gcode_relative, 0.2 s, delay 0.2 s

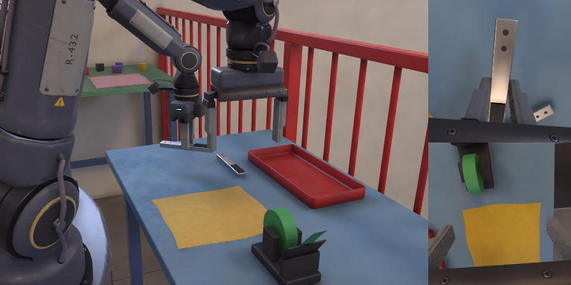R 413 -86 223, 0 0 -100, -100 0 0, 110. L 433 331 72, 0 0 -100, 60 80 0, 21. Base. Camera 117 -747 474, 32 89 -34, 94 -34 0

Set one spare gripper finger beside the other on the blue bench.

T2 G91 G1 X10.2 Y0.7 Z3.9 A-0.1 B-0.2 C-12.9 S0.6
